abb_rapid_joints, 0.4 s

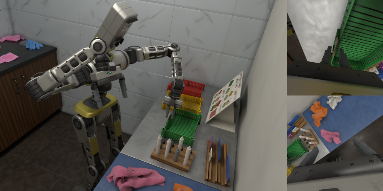R joints 127 65 -81 104 -83 111 50, 408 -331 442, 42 -7 -91, -17 -98 0, 110. L joints 104 54 -124 111 100 -48 -28, 420 185 82, 7 -33 -94, 97 23 -1, 24. Torso joints 470. Base. Camera 920 -898 936, -47 71 -52, 80 59 9
T_ROB_R: MoveAbsJ [127.1,64.5,-80.7,104.1,-82.7,111.2,49.7], vmax, fine, tool0;
T_ROB_R: g_MoveTo 110.0;
T_ROB_L: MoveAbsJ [103.7,54.4,-124.2,110.6,99.9,-47.9,-28.1], vmax, fine, tool0;
T_ROB_L: g_MoveTo 23.7;
Set_torso [470.3];
Set_base [0.0,0.0,0.0];

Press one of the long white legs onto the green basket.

T_ROB_R: MoveAbsJ [127.1,64.6,-80.7,104.0,-82.7,111.2,49.6], vmax, fine, tool0;
T_ROB_L: MoveAbsJ [107.3,52.3,-121.9,110.8,102.4,-55.1,-31.1], vmax, fine, tool0;
